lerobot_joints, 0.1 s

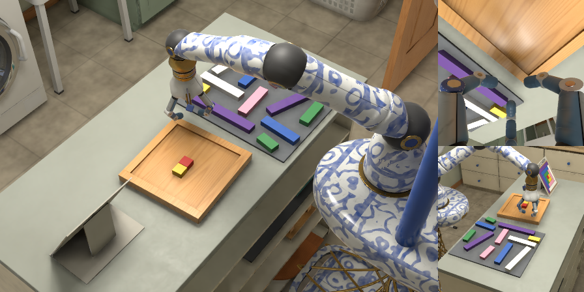R joints -42 54 -45 76 33 65 -21, 599 137 74, 1 -8 -100, 96 28 -2, 48, tips 0 -32 133, 28 15 133, -28 16 132. Torso joints 532. Base. Camera -225 1037 1315, 41 -51 -75, -79 -62 -1
{"j1.pos": -41.8, "j2.pos": 53.6, "j3.pos": -44.9, "j4.pos": 76.1, "j5.pos": 33.4, "j6.pos": 64.9, "j7.pos": -21.1, "grip.pos": 34, "thumb_x.pos": 0.0, "thumb_y.pos": -31.9, "thumb_z.pos": 132.8, "index_x.pos": 27.7, "index_y.pos": 15.5, "index_z.pos": 132.7, "middle_x.pos": -27.8, "middle_y.pos": 16.4, "middle_z.pos": 132.4, "t1.pos": 532.4, "forward.pos": 0.0, "left.pos": 0.0, "turn_left.pos": 0.0}

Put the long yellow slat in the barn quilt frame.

{"j1.pos": -33.1, "j2.pos": 53.2, "j3.pos": -38.1, "j4.pos": 72.2, "j5.pos": 29.1, "j6.pos": 64.9, "j7.pos": -45.9, "grip.pos": 34, "thumb_x.pos": 0.0, "thumb_y.pos": -32.0, "thumb_z.pos": 132.8, "index_x.pos": 27.8, "index_y.pos": 15.5, "index_z.pos": 132.6, "middle_x.pos": -27.9, "middle_y.pos": 16.5, "middle_z.pos": 132.4, "t1.pos": 532.5, "forward.pos": 0.0, "left.pos": 0.0, "turn_left.pos": 0.0}
